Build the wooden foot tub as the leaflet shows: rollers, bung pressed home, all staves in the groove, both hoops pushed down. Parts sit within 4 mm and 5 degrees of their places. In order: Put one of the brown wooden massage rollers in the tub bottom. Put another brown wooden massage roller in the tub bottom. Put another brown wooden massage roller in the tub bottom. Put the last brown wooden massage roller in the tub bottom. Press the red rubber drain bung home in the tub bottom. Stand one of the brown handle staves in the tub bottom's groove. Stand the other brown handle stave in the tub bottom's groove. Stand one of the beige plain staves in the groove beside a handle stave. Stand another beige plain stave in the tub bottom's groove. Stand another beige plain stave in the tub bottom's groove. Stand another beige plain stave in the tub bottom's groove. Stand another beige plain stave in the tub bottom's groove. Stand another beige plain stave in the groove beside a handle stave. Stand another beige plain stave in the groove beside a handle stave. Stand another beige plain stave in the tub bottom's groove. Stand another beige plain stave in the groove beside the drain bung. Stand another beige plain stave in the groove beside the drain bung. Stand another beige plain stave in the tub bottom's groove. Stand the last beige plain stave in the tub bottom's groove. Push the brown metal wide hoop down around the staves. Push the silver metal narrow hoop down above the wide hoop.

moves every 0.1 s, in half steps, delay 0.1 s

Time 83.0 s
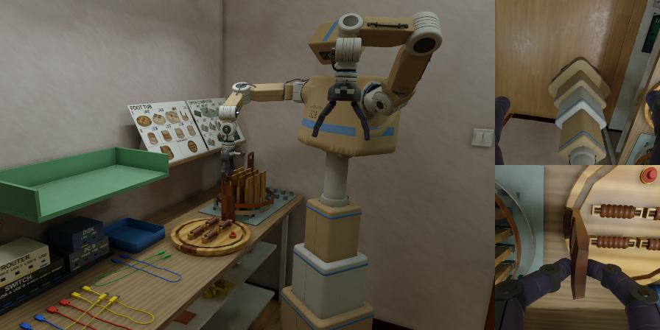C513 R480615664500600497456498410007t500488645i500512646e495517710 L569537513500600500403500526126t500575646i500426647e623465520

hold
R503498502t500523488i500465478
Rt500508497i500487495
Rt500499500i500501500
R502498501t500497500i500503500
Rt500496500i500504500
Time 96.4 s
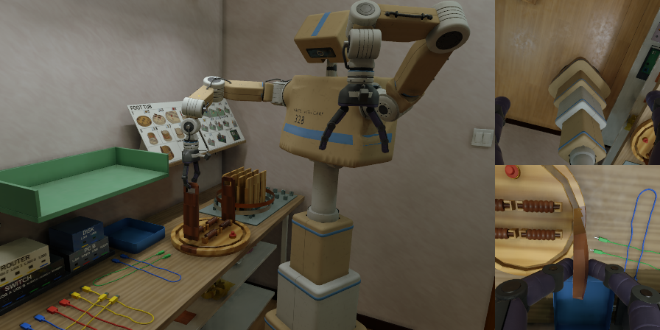C513 R446605597499600498454498411007t500491645i500514646e466511645 L565536467500600500401500512126t500575646i500426647e618466481

hold
hold
hold
R503502507
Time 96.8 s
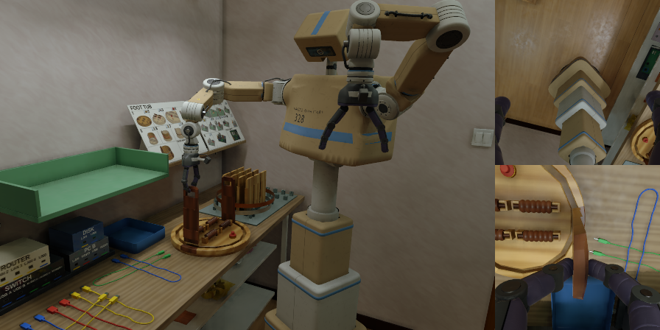C513 R446607597499600497454497411007t500491645i500514646e466513644 L565537468500600500401500512126t500575646i500426647e618465481

R503506509498502499500
R502512508
R501516506
R502522504
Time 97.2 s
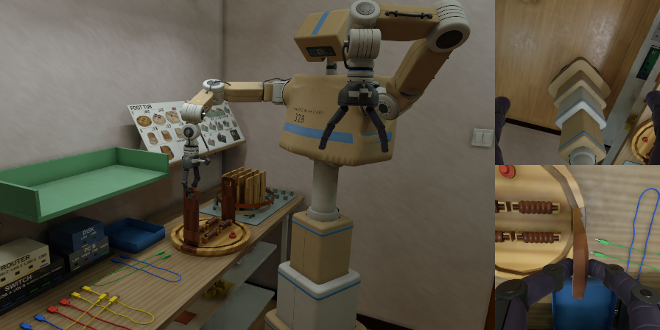C513 R446610598499600497454497412007t500491645i500514646e466514645 L565537468500600500401500512126t500575646i500426647e618465481

R503524502
R503518502
R503510502
R502504501
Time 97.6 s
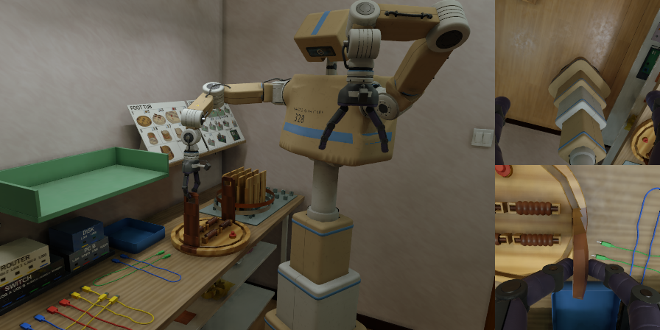C513 R446614598499600497453497412007t500491645i500514646e466517644 L565537467500600500401500512126t500575646i500426647e618465481

hold
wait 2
R502498504t500515493i500473487
Rt500499500i500499500
Rt500498500i500502500
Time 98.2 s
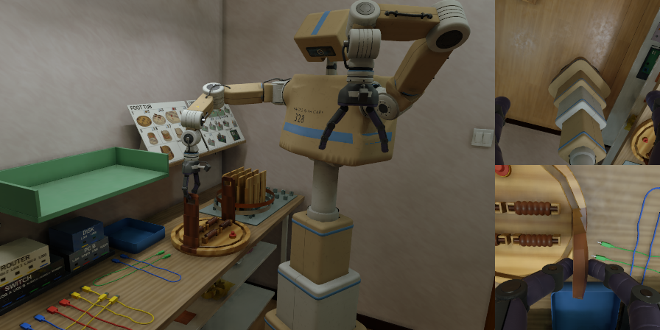C513 R446615598499600497454497412009t500489646i500515647e466518644 L565537467500600500401500512126t500575646i500426647e618465481

R502490501t500497500i500504500
R502464504t500489499i500509499
R505440508500502500500t500488500i500509500
R508444524500508500500t500492500i500504500
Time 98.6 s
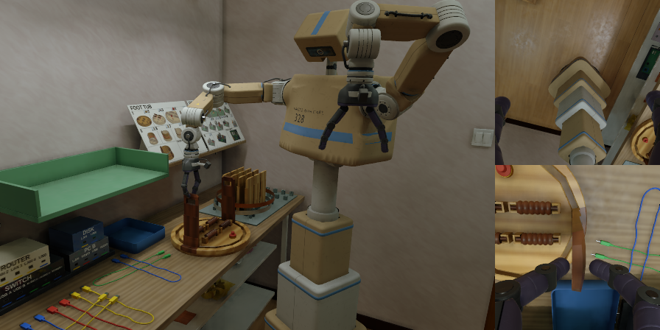C513 R446609599499600496453496412027t500479646i500523646e465514646 L565537467500600500401500512126t500575646i500426647e618465481

R516462546501516498500
R523480579501526498500
R529490607501536498500
R534494624501544498500
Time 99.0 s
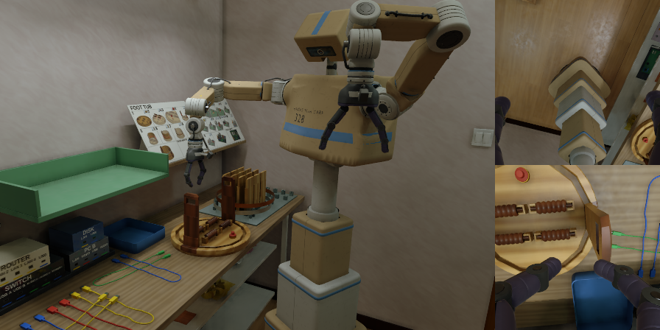C513 R451603613499600497438497421030t500476646i500523646e466512662 L565537467500600500401500512126t500575646i500426647e618465481

R535496627502546497500
R534498629502546497500
R533500626502546497500
R533502626502546497500
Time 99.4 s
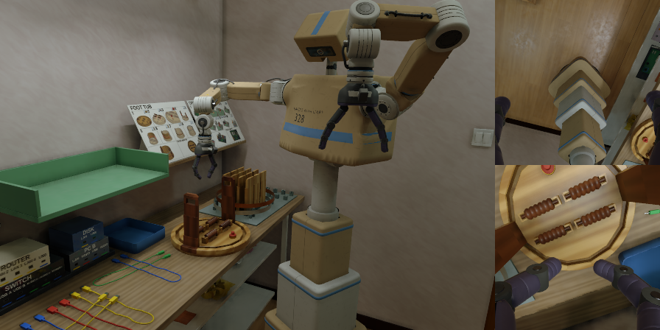C513 R457603639499600498416498446030t500476646i500523646e473513687 L565537468500600500401500512126t500575646i500426647e618465481

R533502626501546498500
R533504623501546498500
R532506628501548498500
R531506626501548498500
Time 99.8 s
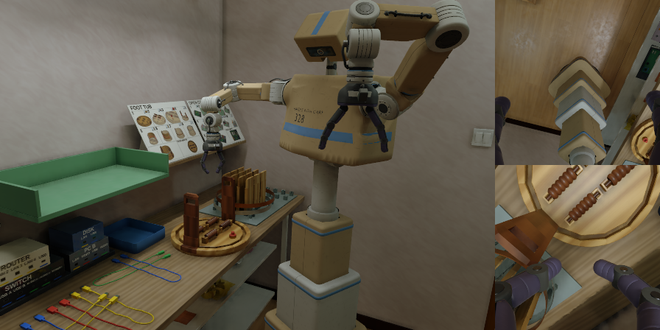C513 R464605665500600498403499477030t500476646i500523646e490515708 L565537468500600500401500512126t500575646i500426647e618465481

R529508628501548498500
R529510625501546498500e588510552
R527512624503546499500e580506542
R526514623503546499500
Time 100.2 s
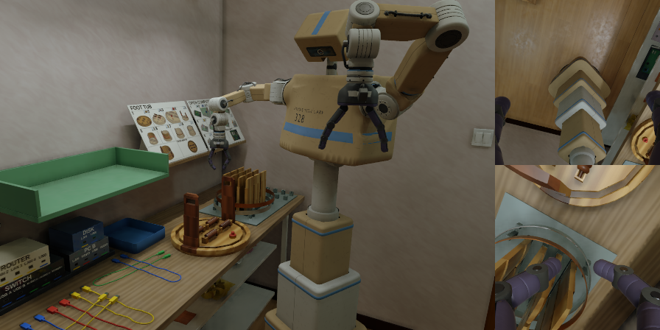C513 R469607692500600498401500511030t500476646i500523646e509516720 L565536468500600500401500512126t500575646i500426647e617465481

R526516623503546499500
R523518617502544501500
R520522606503540502500
R515532576503528502500
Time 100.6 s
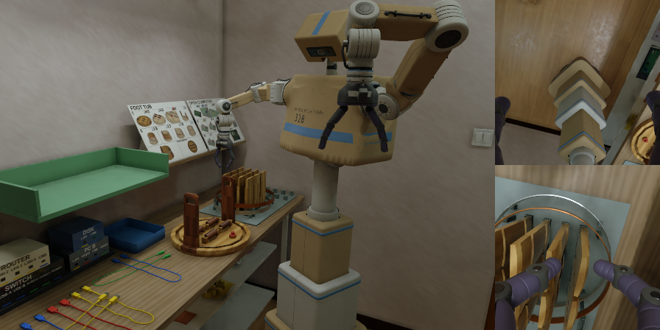C513 R474612717500600499409501542030t500476646i500523646e520516724 L565537468500600500401500512126t500575646i500426647e617465481

R511540543502516501500
R505526518
R502508504502502501500
hold
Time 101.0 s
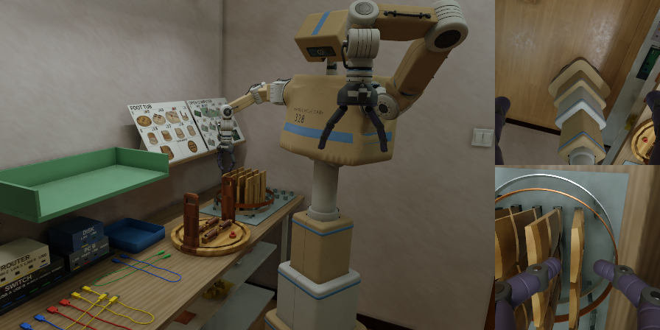C513 R475618723500600500413500549030t500476646i500523646e519517724 L565537468500600500401500512126t500575646i500426647e617465481

hold
hold
R503496499
R503500499t500502499i500496499
